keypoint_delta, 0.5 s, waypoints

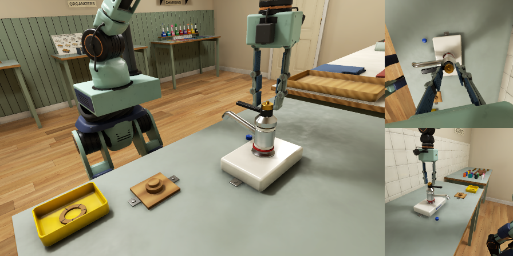R 169 183 510, 1 100 -1, 77 -1 -64, 39. Base. Camera 374, -3 44 90, 100 6 0

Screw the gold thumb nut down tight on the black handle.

R501500499491500439508501562
